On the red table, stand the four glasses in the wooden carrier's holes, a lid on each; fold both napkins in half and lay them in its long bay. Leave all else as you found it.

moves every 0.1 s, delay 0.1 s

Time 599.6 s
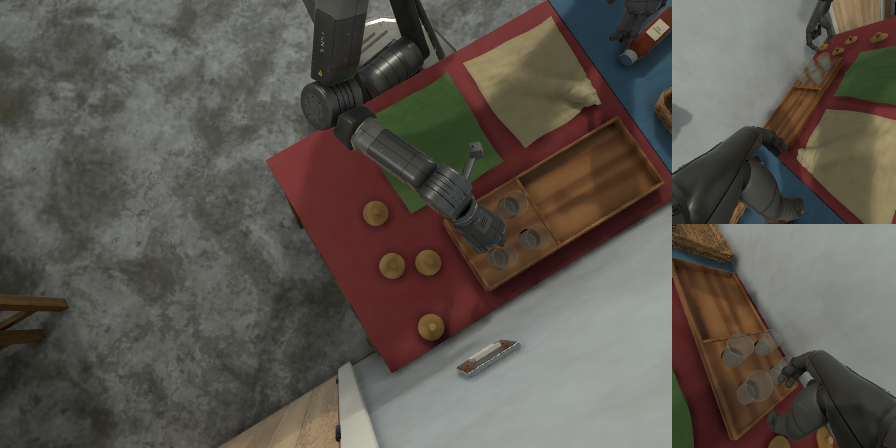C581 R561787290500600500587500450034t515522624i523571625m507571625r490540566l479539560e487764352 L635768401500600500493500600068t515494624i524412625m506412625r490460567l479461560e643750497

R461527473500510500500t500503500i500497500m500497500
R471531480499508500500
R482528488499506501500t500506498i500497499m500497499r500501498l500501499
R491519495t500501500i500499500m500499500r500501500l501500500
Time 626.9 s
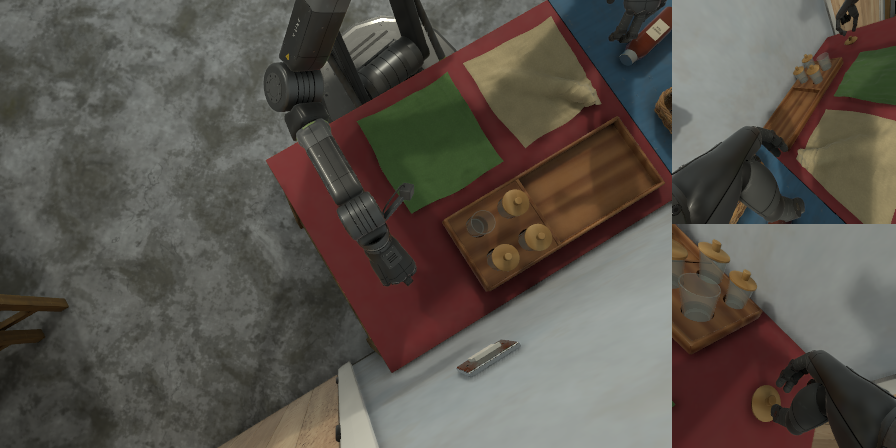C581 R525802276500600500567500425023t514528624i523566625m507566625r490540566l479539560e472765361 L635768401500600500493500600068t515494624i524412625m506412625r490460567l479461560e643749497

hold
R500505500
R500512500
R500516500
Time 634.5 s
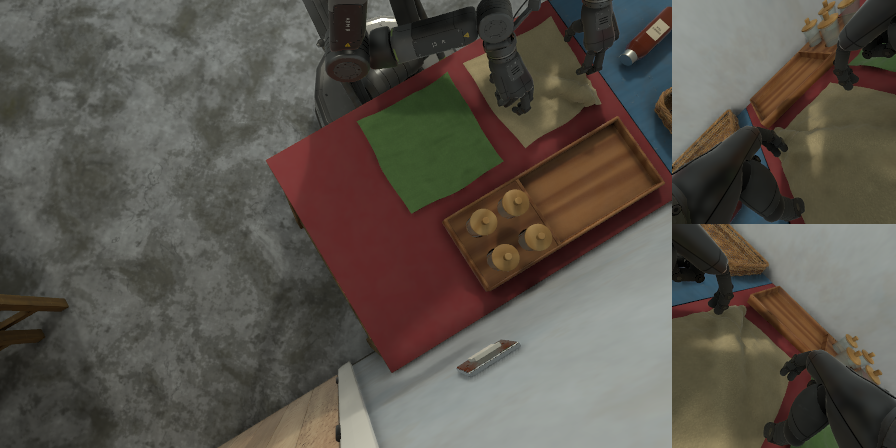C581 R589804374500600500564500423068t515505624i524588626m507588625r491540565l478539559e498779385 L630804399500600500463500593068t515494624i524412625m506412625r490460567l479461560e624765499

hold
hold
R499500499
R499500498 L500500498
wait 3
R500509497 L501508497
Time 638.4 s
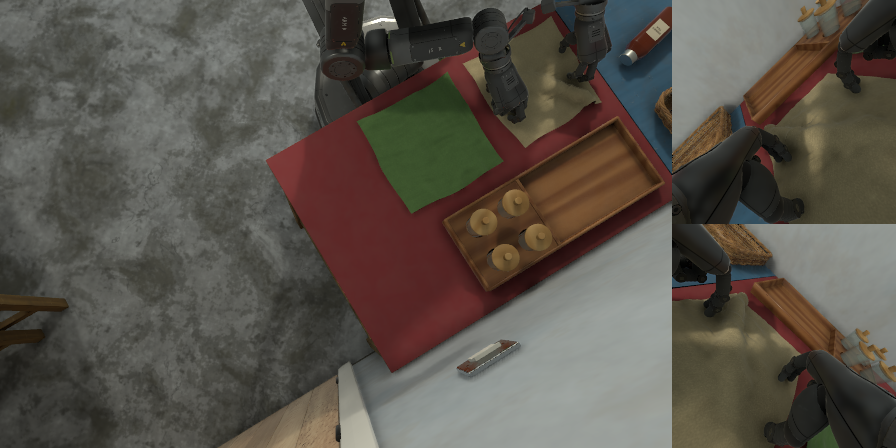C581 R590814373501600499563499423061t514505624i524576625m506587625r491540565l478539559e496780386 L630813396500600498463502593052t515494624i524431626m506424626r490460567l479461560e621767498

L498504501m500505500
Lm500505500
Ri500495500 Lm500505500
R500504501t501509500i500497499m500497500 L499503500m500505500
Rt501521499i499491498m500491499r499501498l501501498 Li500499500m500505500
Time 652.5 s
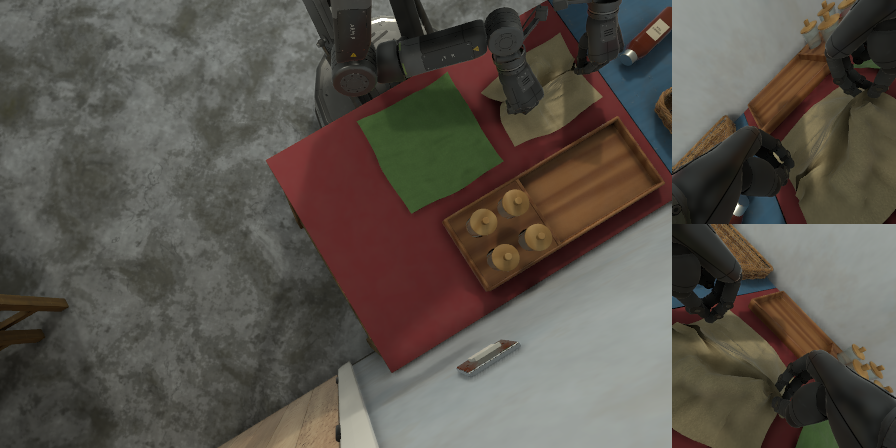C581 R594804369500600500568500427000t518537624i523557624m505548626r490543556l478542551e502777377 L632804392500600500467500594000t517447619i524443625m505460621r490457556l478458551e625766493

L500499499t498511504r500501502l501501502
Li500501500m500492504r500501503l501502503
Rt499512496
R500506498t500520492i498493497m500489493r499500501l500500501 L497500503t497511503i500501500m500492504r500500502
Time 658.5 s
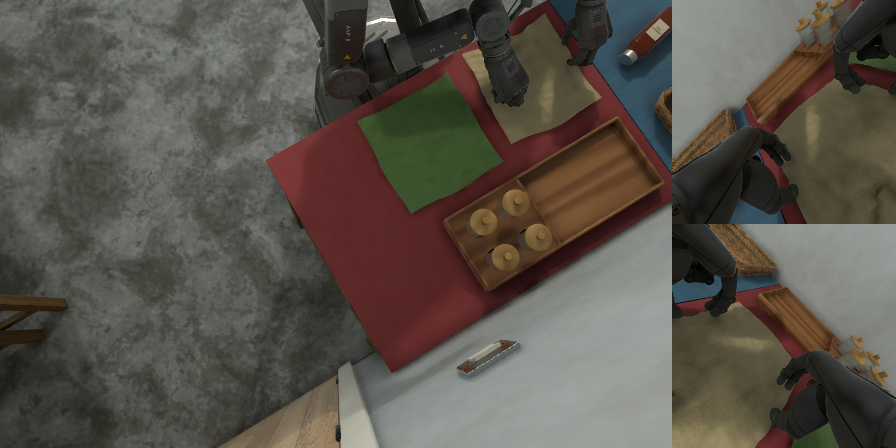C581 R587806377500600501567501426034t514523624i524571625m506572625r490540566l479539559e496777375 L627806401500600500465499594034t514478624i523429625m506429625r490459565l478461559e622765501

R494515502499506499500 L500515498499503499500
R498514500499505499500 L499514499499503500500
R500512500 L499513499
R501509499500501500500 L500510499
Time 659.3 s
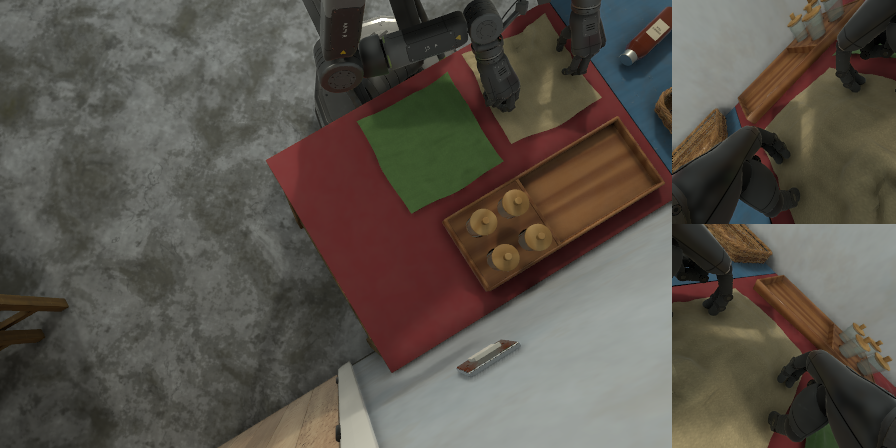C581 R586813378500600500562499421039t514519624i524573625m506574625r490540566l479539559e494778379 L627813400500600499469501595039t514481625i523427625m506427625r490459565l478461559e621766502

R503501495i500495500m500495500 L502501494t501494500i500505500m500505500
R503501494t501500500i500495500m500495500 L502501493i500505500m500505500
R504501494i500495500m500495500 L502501493t501498499i500505500m500505500
R504501494i500495500m500495500 L502501493i500505500m500505500
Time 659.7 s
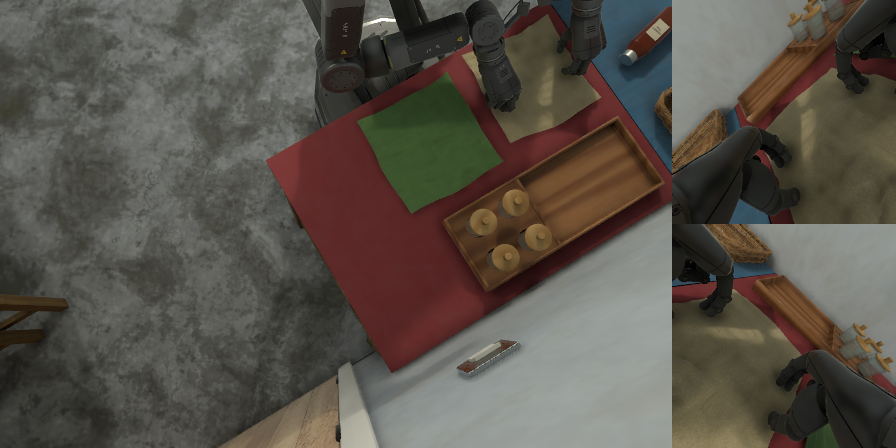C581 R587813377500600500562500421035t515517624i524566625m506567625r490540566l479539559e495778378 L628813399500600500469500595033t514482625i523433625m506434625r490459565l478461559e622766500

R503501494i500495500m500496500 L502501494i500505500m500505500
R503501494i500496500m500496500 L502501495t500498500i500504500m500505500
Rt500503500i500496500m500496500 L501501496i500504500m500505500
Ri500496500m500496500 Lt500498500i500504500m500505500
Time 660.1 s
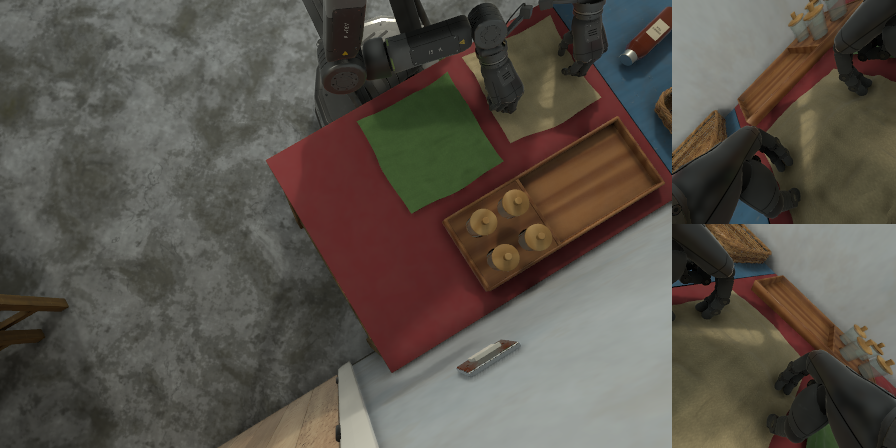C581 R588813375500600500562500421031t515515625i524560625m506562625r490540566l479539559e495777378 L628814397500600500469500595028t515483625i523440625m506441625r490459565l478461559e622767498

Ri500496500m500495500 Li500504500m500505500
Ri500495500m500495500 Li500505500m500505500
Ri500495500m500495500 Li500505500m500505500
Ri500494500m500495500 Li500505500m500506500
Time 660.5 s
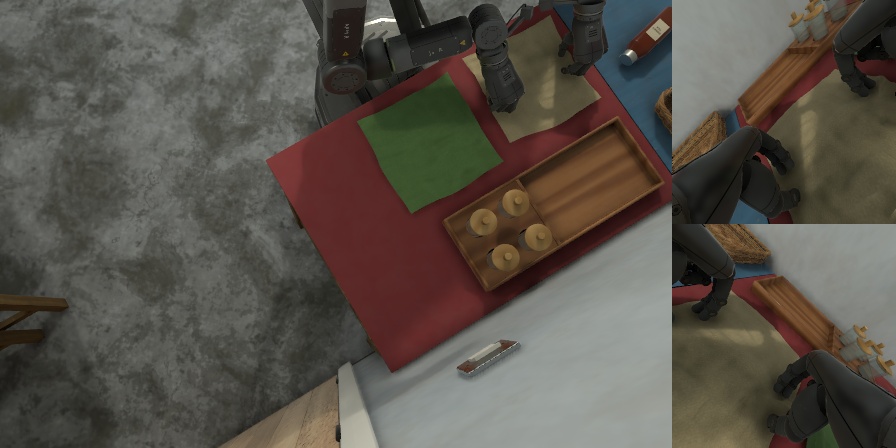C581 R588813375501600500562499421024t515516625i524556626m506556625r490540566l479539559e495777378 L628813396500600499469501595022t515482624i524445625m506446626r490459565l478461559e622767498

Ri500493499m500495500 L500501500i500505500m500506500
Ri500493499m500495500 Li500505499m500500499
Ri499494499m500495500 Li500505499
Rm500495500 Lt501486498i499504498m499507497r500500499
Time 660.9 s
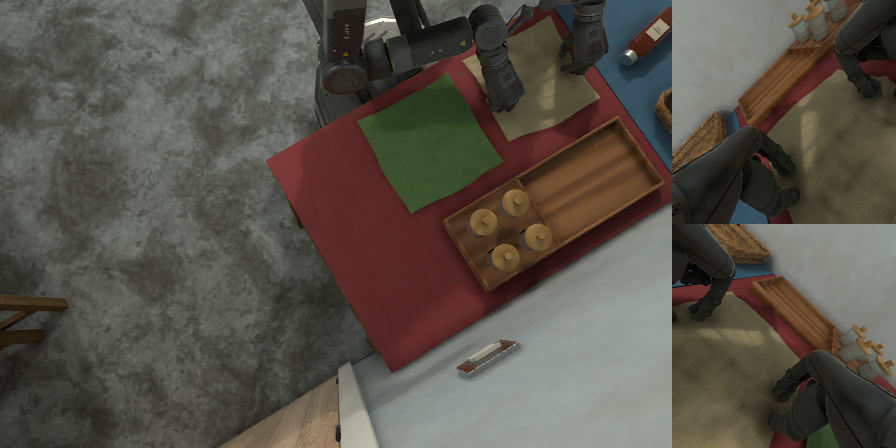C581 R588813375501600500562499421016t515518625i524548625m506550625r490540566l479539559e495777378 L629814396500600499469501595016t515480624i524451625m507447625r490459565l478461559e622767498

Rt501512499i499497499m500498498 Lt502477495i497507496m499512495r500500497l501499498
Rt502522496i498494498m500494496r500501498l500500498 Lt503471492i497509496m499514494
Rt503531492i497490496m499490494r500500497l501500497 Lt502481494i498507497m499509496r500500497l501499497
R501500497m499491496r500500497 L501499497t501487496i498508497r500500497
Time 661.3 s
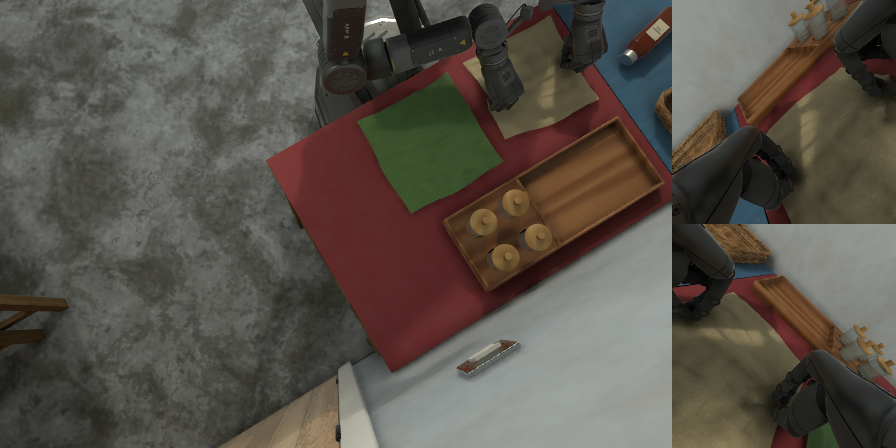C581 R588814375500600500562500421000t516531623i523542623m506545623r490540564l479539558e495777378 L628814397500600499469501595000t516463622i523455624m505459621r490459562l479460557e622767498

R502499496t501519494i498496497r500500497l501501497 L501498496t499507503i501497502m501493504r500500499l501500500
R502500496i499499499r500500497 L501499496t499500503i501498501m501495504r500500505l500501504
Rt502516495m500494497r500500497l500500498 Lt499497502m501496503
Rr500500497l500500498 Lt500494500r500500503
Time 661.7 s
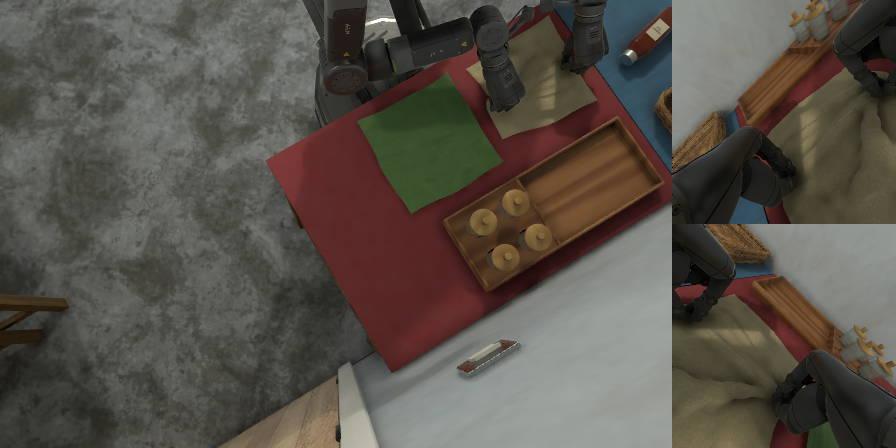C581 R588813374500600500562500421000t516534623i523542622m505544624r490540560l479540555e496777377 L629813396500600499469501595000t515466625i523454624m506454625r490460565l479461559e622767497

Rl500500498 Lt500491499
R500500499t501515495r500501498l500501498 L500500499t500492499
Rr500501498 Lt500491499
Rl500501499 Lt500492499
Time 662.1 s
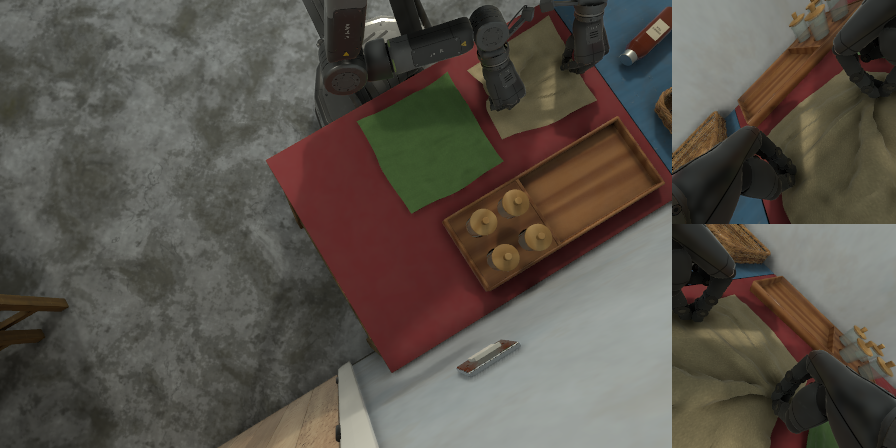C581 R588813374500600500562499421000t516535623i523543623m507544624r490541557l478541552e496777377 L629813396500600499469501595000t515462626i524453625m506453626r490459566l479461560e622767497

Rr499501499l500501499 L500500499t500491499
Lt500491497i499503499m500503498
R501500499t500513496m498494497r500501499 Lt501484494i498506497m499507496r500500498l500500498
R502500499t500511497i498496499m498495497r500502499 L499501497t502478491i497509496m499510494r500500497l501500497
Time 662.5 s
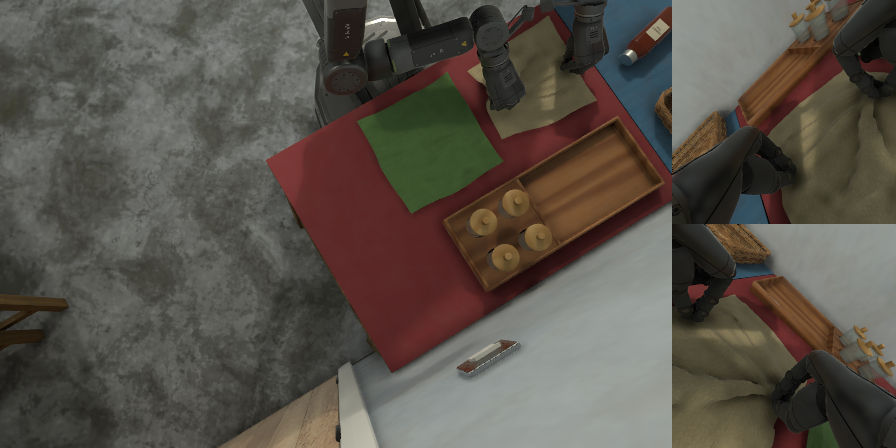C581 R588813374500600500562499421000t516535623i523543623m506544624r490542556l478542551e496777377 L629813396500600499469501595000t515460625i524453625m507453626r490459565l479461559e622767497

R503500499t500510497i498497499 L498501496t502481492m499509495r500500497
R502498499t501508498m500496498 L499499497t502483493i497507497m500507496r500500497l501499497
R501496499m501497498 L499496498t501485495i496506498r500500497
R500493499t501506498 L500493499t500486495r500500497l500500498
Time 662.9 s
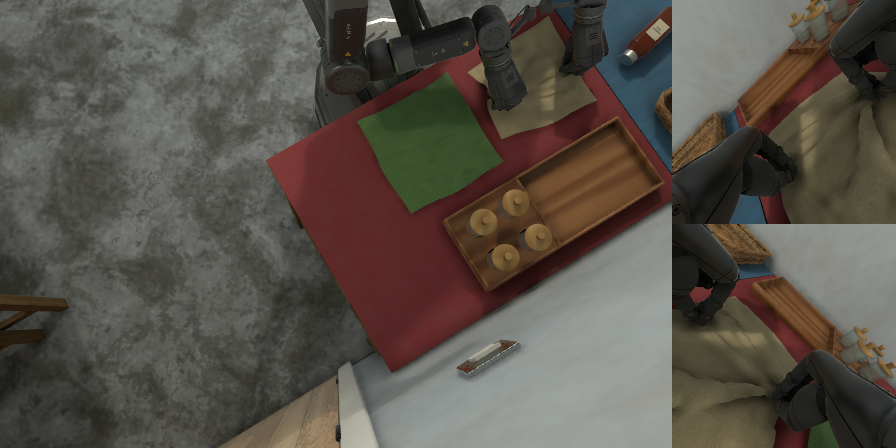C581 R589813374500600500562500421000t515536623i523544624m505541623r490543556l478542551e497777377 L628813395500600499469501595000t516457624i525452625m506454625r490459561l479460555e622767496

R500490500i499497499 L500490500m500506497r500500497l500500498
R500488500 L500488500t501487495l500500498
R500487499m499500500 L500487499m500505497r500499497l500499498
R500488499m499500500 L500488499l500499498
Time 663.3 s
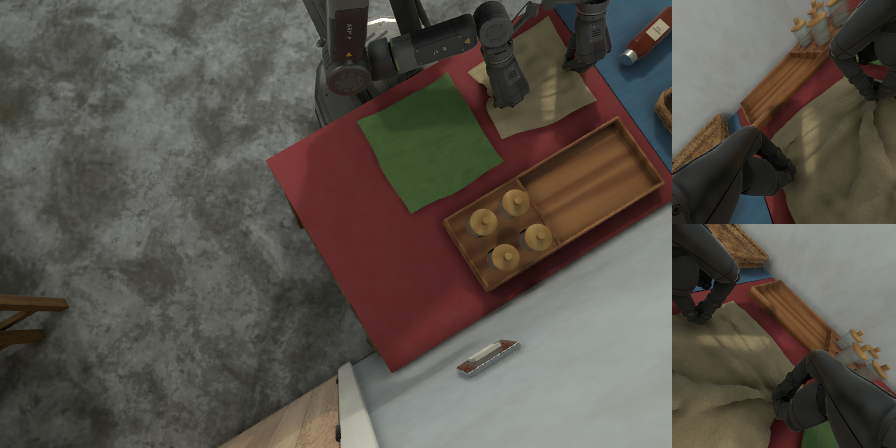C581 R589808374500600500562499421000t516536623i523544624m505541622r490543556l478542551e498777377 L628809395500600499469501595000t515458625i524453625m507454625r490459558l479460553e623767496

R500490500 L500490499t500499499i500498500m500496500r499499499l500499499
R500494500i499501500m501504500 L500493500i500497501r499500503l500500502
R500497499 Lr500501505l501501505
Lt500495499i500499500m500499500r500501506
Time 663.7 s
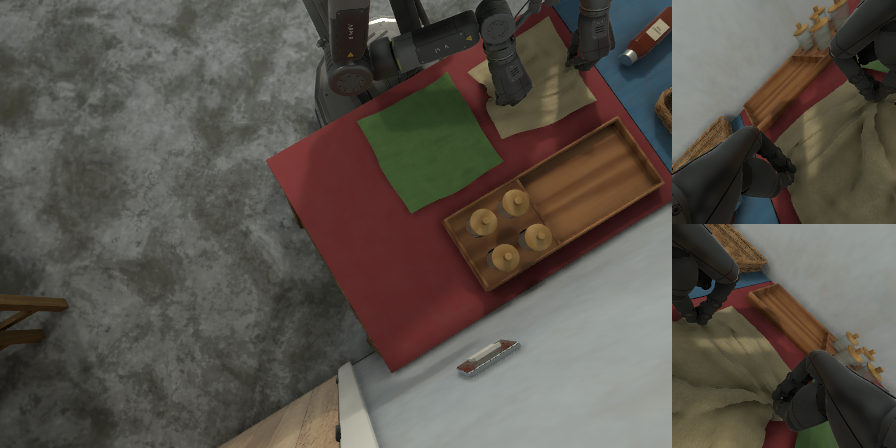C581 R589806374500600500562499421000t515536623i522545624m505544622r490543556l478542551e499777377 L628806395500600499469501595000t515459624i523451625m506451625r490459560l479460554e624766496

Rt500498501i501503501m501505503 L500499499t500495499
Rr500499502l501499501 Lt500496499r500500501l500500501
Rr500499503l501499502 Lt500497499i500499500
Rt501501500r500499503l501499503
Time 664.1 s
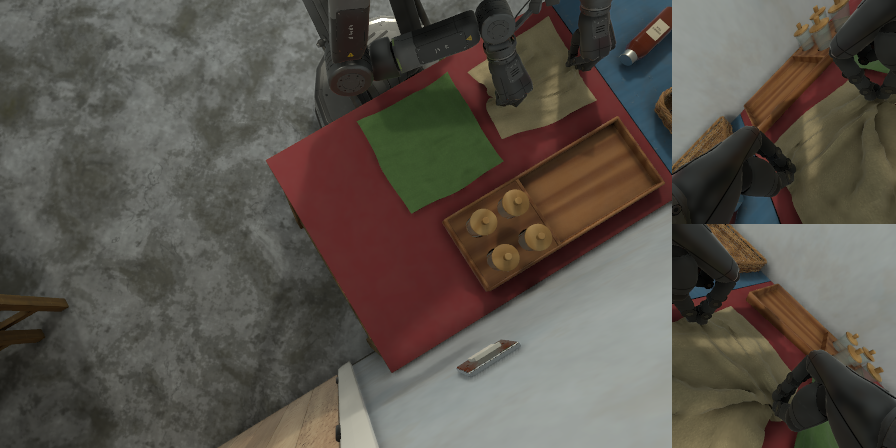C581 R589806374500600500562499421000t515534624i522545624m506548625r490542558l479541552e499777377 L629806395500600499469501595000t515458625i523451625m506451625r490460563l479460557e624766496

Rt501506498i500501500m499498498 Li501499500r500500501
Rt501508497i500500499m499496498r500500499l500501500
Rt501505498i500501500m500498499r500501497l500501498 Li501498500m500499500
Rt501499500i501504501m500502501r500501498 Lt499498499l500500501
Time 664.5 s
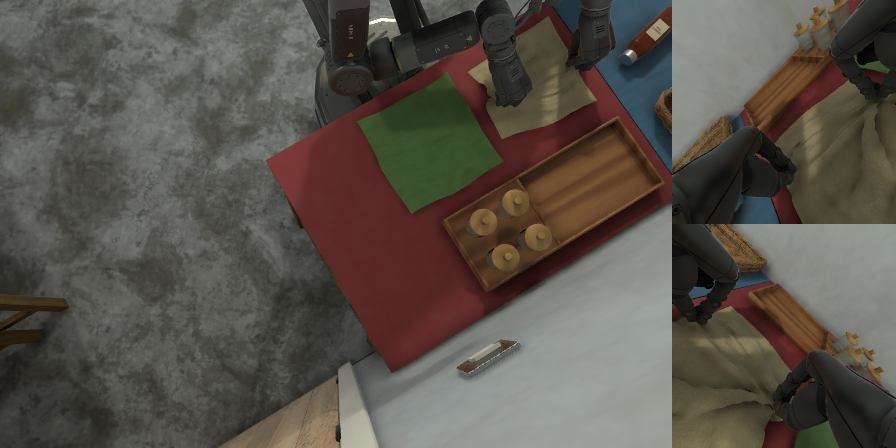C581 R589806374500600500562499421000t514536623i522544623m506546623r490542558l478541553e499777377 L629806395500600499469501595000t515458625i524451625m506451625r490460564l479460557e624766496

R500499500r500500501l500499500
Rr500499502l500499502
Rr500499502
Rt501504499i501502500m500498499r500499502 Ll501500500
Rt502508498i500500499m500496498r500500499l501500500 Lr500500499l501500499
Rr500501498l501501498
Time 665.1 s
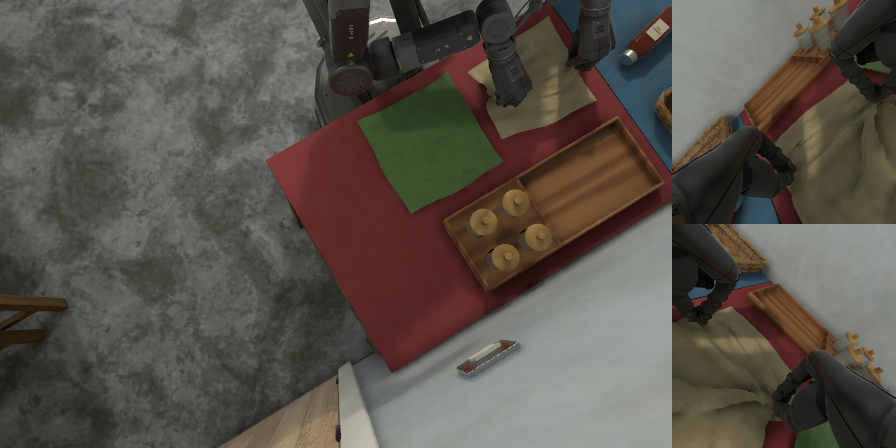C581 R590805374500600500562499421000t514535623i522544623m506547623r490541560l478540554e499777377 L629806395500600499469501595000t515459624i524451625m506450624r490460564l479460558e624766496

Rt501501500i501504501m500501501r500501497
Rt501499500m500502501r500500499
Rr500500501l500500501
Rt501500500r500499502l500499502
Rt501501500r500499502l500499502 Lt499497498
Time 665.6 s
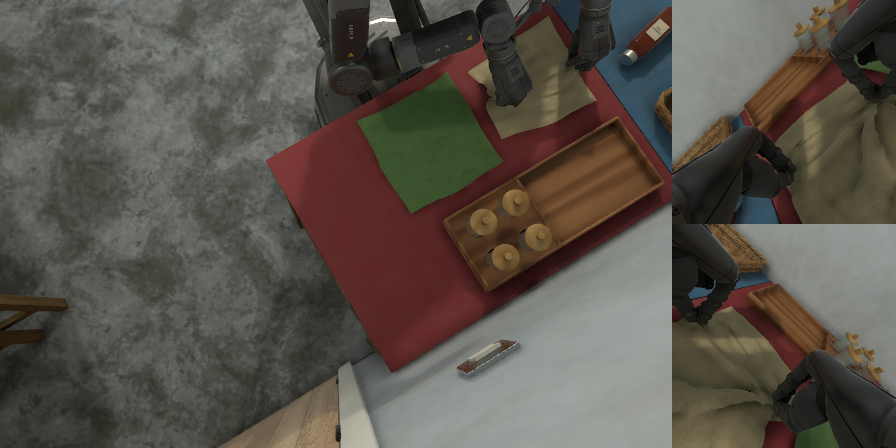C581 R590805374500600500562499421000t514534623i522545624m506548624r490542559l479541554e499777377 L629806395500600499469501595000t515459624i524451625m506450624r490460563l479460557e624766496

Rt501506499i500501500m500498499
Rt502508498i500500499m500497499r499501499l500501499 Lm499500500
Rt501504499i501502500m500499499r500501497l500501498 Lt499496499i501498500r500499499l500500499
R500501494t501502499i502506502m500501500r500500498l500500499 Lt499499500i502492502m500497501
R503505484501497500500t501501500i501506502m500505501r500500502l501499502 L500499500500498500500t499513502i503483503m501485503r500500501l500500501
R506510477501496501500t501501501i501505501m500509502r500500504l500499503 L500499501500496500500t499528501i503468502m501468502r500500502
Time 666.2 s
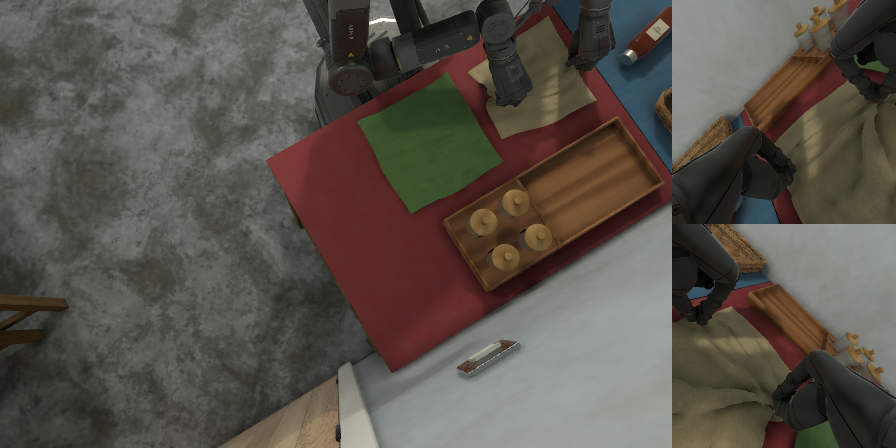C581 R590806373500600500562500422000t514536623i523546624m506547623r490542558l478541553e499777375 L629806395500600499469501595000t514459624i524449626m506448625r490459563l479460556e624766496

R506513477501496501500i502510502m500509502r500497505l500499506 L499499501501495500500t500534500i502464500m500468500r500501503l500500502
R505514482501497501500i502510502r500497504 L499498502i499477498r500500502
R503515489i501510501r500499503l501499503 L499498502i498489498m500491499l500500501
R504512493i501509501 L500499502500499500500t501503499i498497498
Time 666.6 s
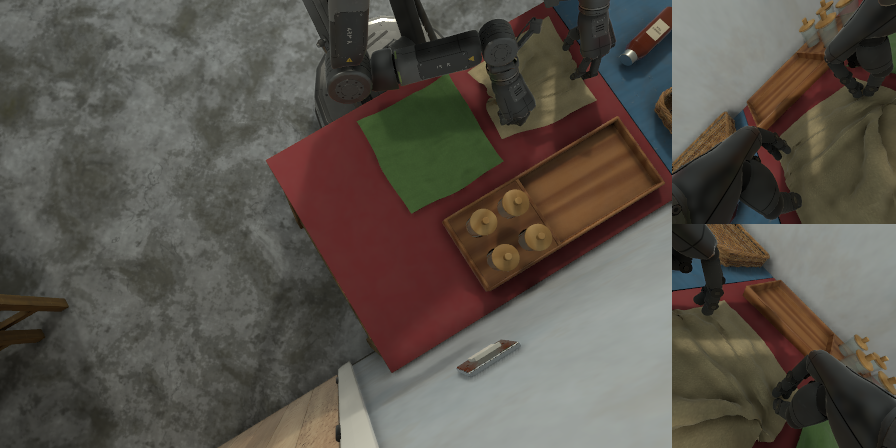C581 R592812365498600501566502425003t515537624i523552626m506557626r490539564l478539559e499776372 L628805396500600500464500593064t514493625i526413627m506414626r490460566l479460559e622767496

R507506491i501507500r500501501e505497494 L499499502l500501501
R511502487i501504500r500501501
R513502484t500501500i501505500m501502500r500501501 L500499500i499501500
R514502484 L500500500
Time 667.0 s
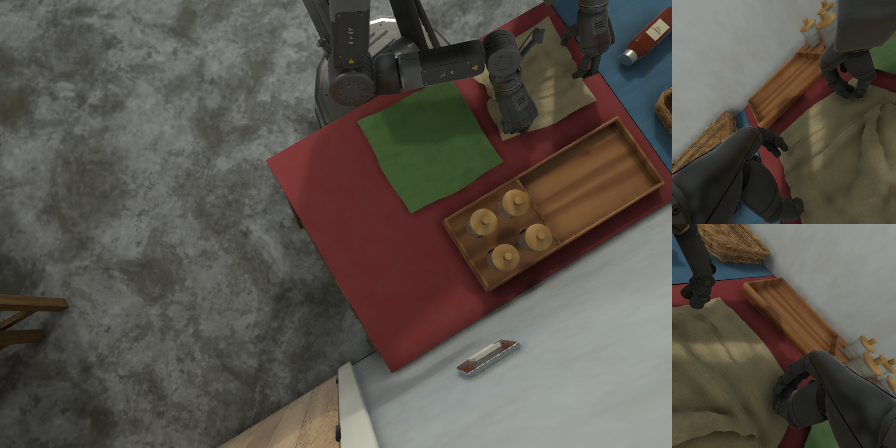C581 R596813361499600501566502425007t515534625i524556625m506556625r490540565l479539559e502774369 L628805397500600500463500593067t515494624i524412625m506413626r490459566l478461560e622767497

R513502484500500500500 L500500501
R510501487t501509498i500499500
R506497492t501510498 L501499500
R501490498t501503498i500505500m500505500 L500499500
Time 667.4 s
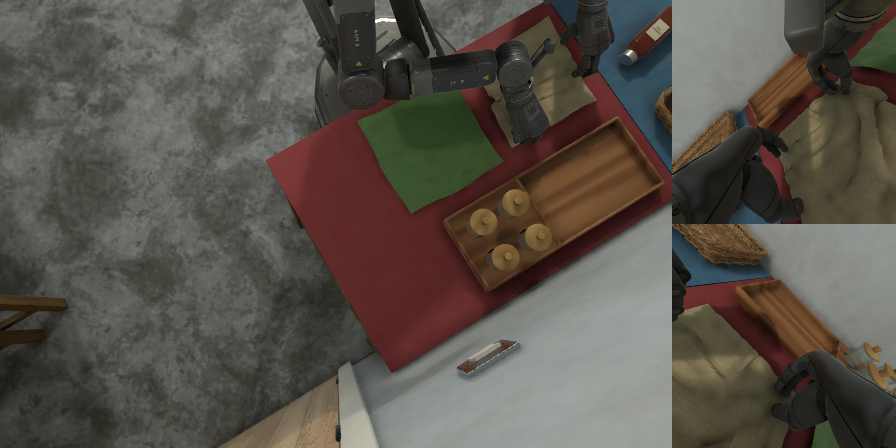C581 R600813356498600502566502425012t514531625i524558625m507558625r490540566l479539559e506773368 L628805397500600500463500593066t515494624i524413625m506413626r490459566l478461560e622767498

R497480504t500490500i500511500m500511500 L499499501
R494478509t500482500i500516500m500515500 L499498502
R492484512t500482500i500515500m500515500 L499498502
R490493514t500488500
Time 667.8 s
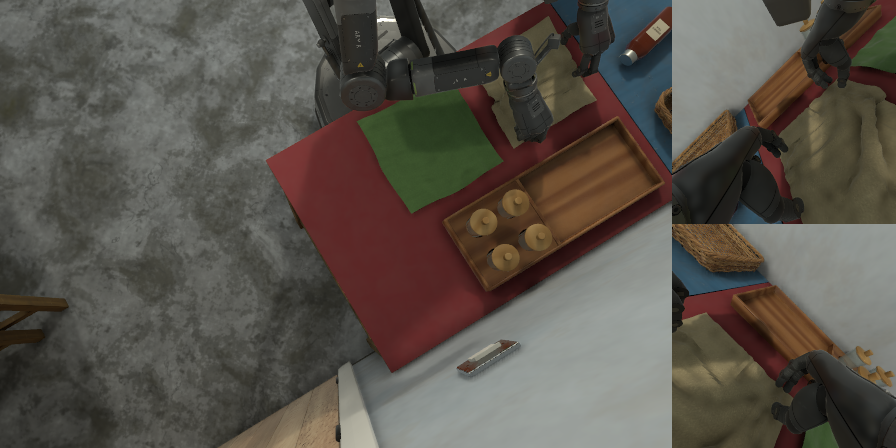C581 R599806358499600501566502425032t515524624i524571625m507571625r490540566l479539559e506774368 L628805398500600500463500593066t515494624i524413625m506413626r490459566l478461560e622766498

R490497515
R490498515e492502503
R490499514 L499499501
R489499514
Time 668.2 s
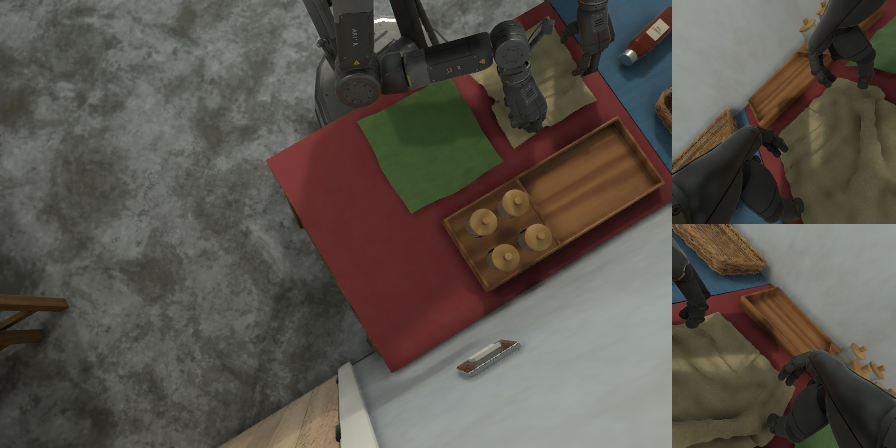C581 R595805364499600501566502425048t515515624i524578625m507578625r490540566l479539559e502775370 L628805398500600500463500593066t515494624i524413625m506413626r490459566l478461560e622766499

R489499515
R490498515 L500500500
R491498513
R493499511
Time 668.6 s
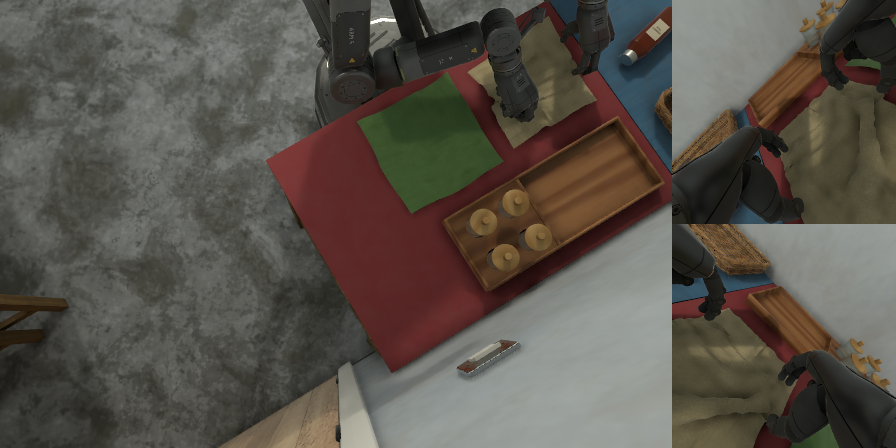C581 R591805371499600501566502425048t515515624i524578625m507578625r490540566l479539559e499776373 L628805399500600500463500593066t515494624i524413625m506413626r490459566l478461560e622766499

R496499506
R498500503
hold
L499499500
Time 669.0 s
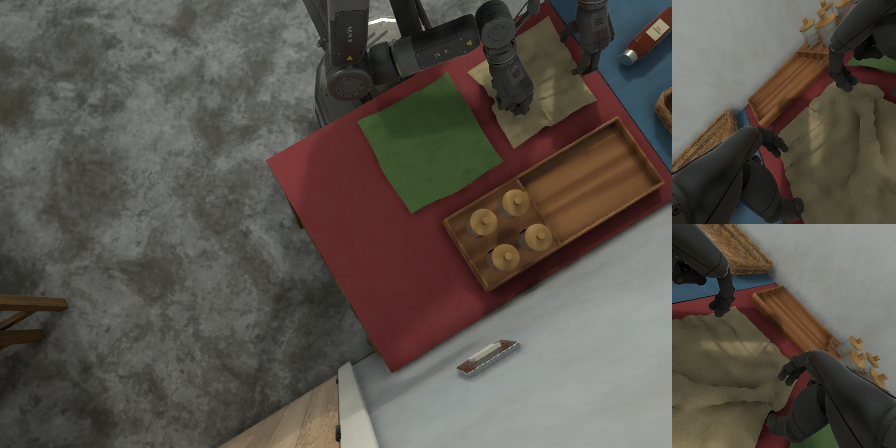C581 R589805373499600501566502425048t515515624i524578625m507578625r490540566l479539559e498776374 L628805399500600500463500593066t515494624i524413625m506413626r490459566l478461560e622766499

hold
hold
R504506500500497500500t500499500i500501500m500501500 L499506497500501500500t500502501i500498500m500498500
R507513500500494500500 L498513496500502500500
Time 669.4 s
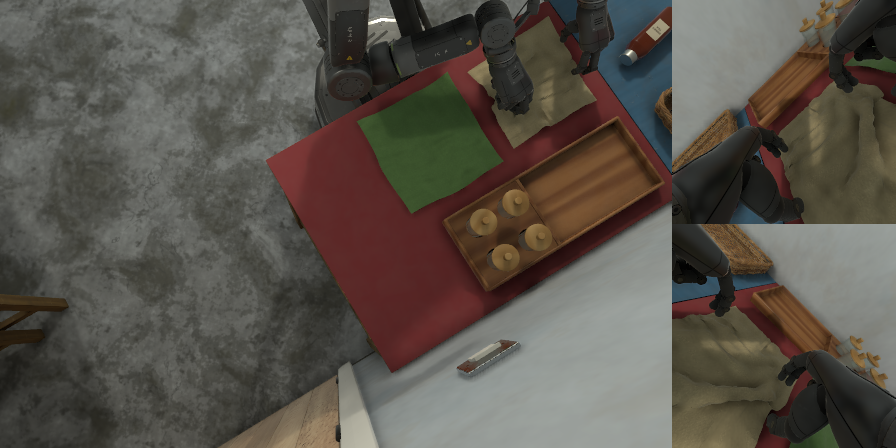C581 R589805373499600501567502425048t515515624i524578625m507578625r490540566l479539559e498776374 L628805399500600500463500593067t515494624i524413625m506413626r490459566l478461560e622766499

R505516500500492499500 L498517496500502500500
R501515499500493499500 L499516498501502500500
R499513500 L499513500
R499510500500498500500 L499509500
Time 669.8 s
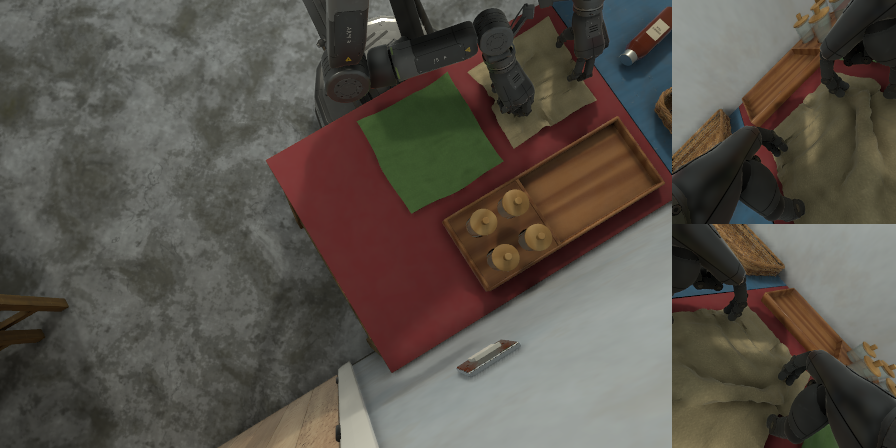C581 R591811373499600501574501432049t515514624i524579625m507579625r490540566l479539559e496776373 L627812398500600501466499594070t515496625i524411625m506411626r490459566l478461560e621767499

R500507500 L500507500
R500504499 L500504499
hold
Lt500498500i500502500m500502500
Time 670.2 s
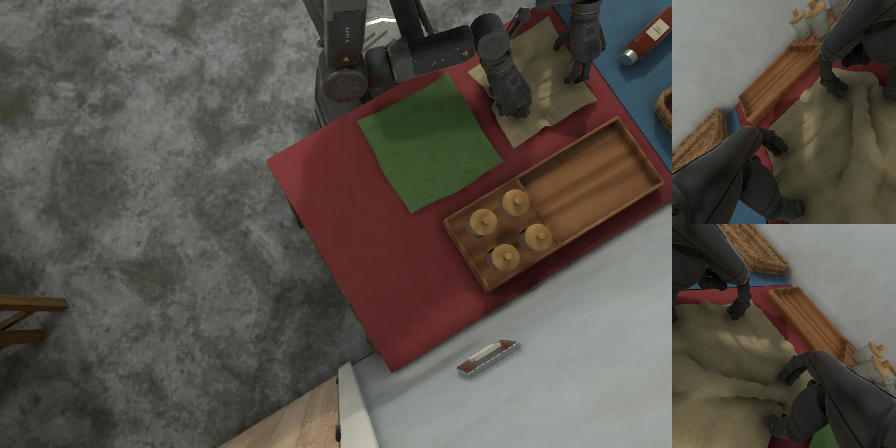C581 R591814373500600501574501433049t515514624i524579625m507579625r490540566l479539559e496776373 L627814398500600500466500594070t515496625i524411625m506412625r490459566l478461560e620767499

Ri499501501m499501501 Lt501494500i500504500m500504500r500500498l501499498
Lt501485499i499508500m500508499r500500497
Lt502473497i499513499m500514498l501500497
Rm500502501 Lt502468495i499516499m500518497r500500497l500500498
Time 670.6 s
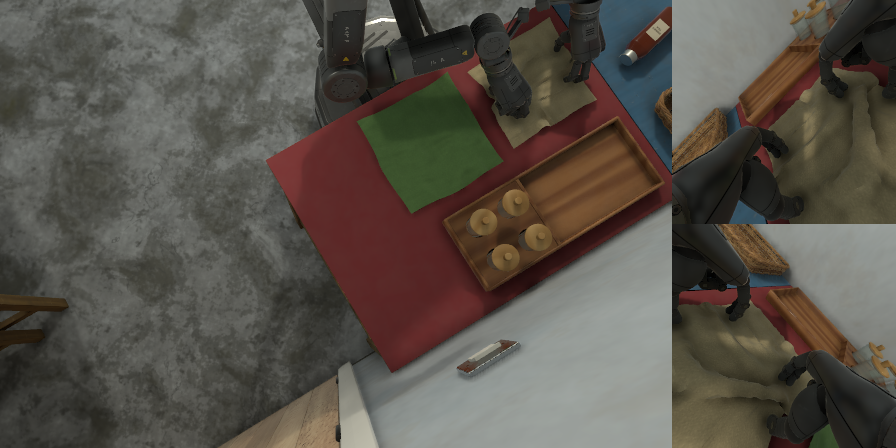C581 R591813374500600501575500433049t515514624i523579626m506579625r490540566l479539559e496776373 L627814398500600500466500594051t515485624i523418625m506420624r490459563l479460557e620768499

Ri500502500 Lt502471493i499519497m500516497r500500497l500500498
Lt501480494i499519497m500515498r500500497l500500498
Lt501487496i499516497m500512498r500500497l501499498
Rt500505500i500495500m500495500 Lt501492498i500512498m500510499l501499498
